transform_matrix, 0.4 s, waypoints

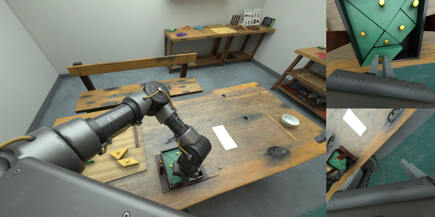R 433 -461 1209, 0 0 -100, 0 -100 0, 110. L 302 -32 866, 0 0 -100, 16 -99 0, 13. Base. Head 16 48. Camera 126 21 1549, 64 18 -74, 27 -96 0
right matrix: 1.000 0.000 0.000 0.433 0.000 -1.000 0.000 -0.461 0.000 0.000 -1.000 1.209; gripper: 0.110
left matrix: 0.988 0.158 0.004 0.302 0.158 -0.988 0.002 -0.032 0.005 -0.002 -1.000 0.866; gripper: 0.013
base: 0.000 0.000 0.000
head: 0.278 0.837

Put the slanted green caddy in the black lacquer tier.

left matrix: 0.988 0.157 0.005 0.301 0.157 -0.988 0.002 -0.031 0.005 -0.001 -1.000 0.840; gripper: 0.000
